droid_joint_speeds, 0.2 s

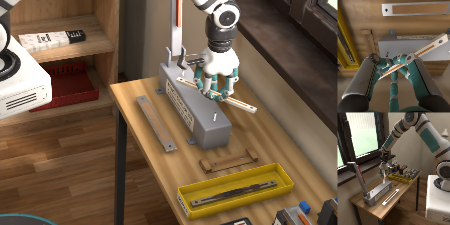R joints 24 35 100 0 42 -44, 573 -232 154, 5 -2 -100, 94 34 4, 22, tips 0 -14 142, 14 -10 144, 11 18 146, -11 18 146, -15 -10 144. Torso joints 679. Base. Camera -294 -1064 1051, 50 59 -63, 80 -60 7

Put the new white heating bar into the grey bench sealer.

[-0.29, -0.10, 0.21, 0.02, -0.19, 1.83, 0.96, 0.000, 0.000, 0.000, 0.000, 0.000, 0.000, 0.000, 0.000, 0.000, 0.000, 0.000, 0.000, 0.000, 0.000, 0.000, 0.000, 0.000, 0.000, 0.00]
